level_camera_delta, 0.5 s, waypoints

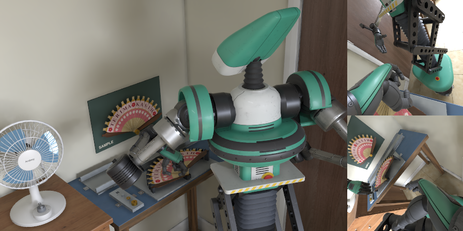R 289 907 1384, -91 23 -35, -19 53 83, 96, tips 15 -12 123, 21 106 124, 4 106 125, -13 107 122, -28 104 102. L -50 931 1389, -1 100 -3, -98 0 17, 17, tips 17 -24 106, 17 -70 108, 6 -44 74, -10 -40 66, -21 -39 60. Base. Camera 1015, -2 42 91, 100 6 0

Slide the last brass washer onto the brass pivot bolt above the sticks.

R500500500i500500500r500500500 L364511471501430500499t500499501i500501500m500500500r500499499l500500500 B500500500
